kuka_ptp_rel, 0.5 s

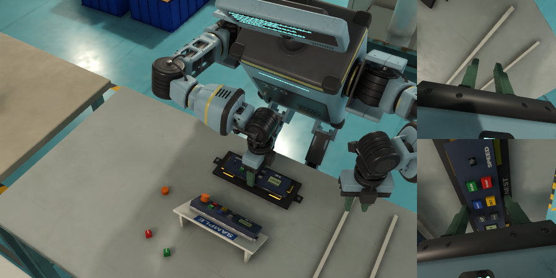R joints 132 6 -93 99 99 -87 2, 424 50 30, 0 0 -100, -100 -1 0, 66. L joints 148 65 -96 112 -74 102 -103, 453 339 129, -1 0 -100, -49 87 0, 30. Torso joints 315. Base. Camera 1125 365 1042, -55 -38 -75, -54 84 -3

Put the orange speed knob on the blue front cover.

R: PTP_REL {A1 1.45, A2 0.71, A3 1.81, A4 -0.74, A5 1.75, A6 -1.95, A7 -1.17}
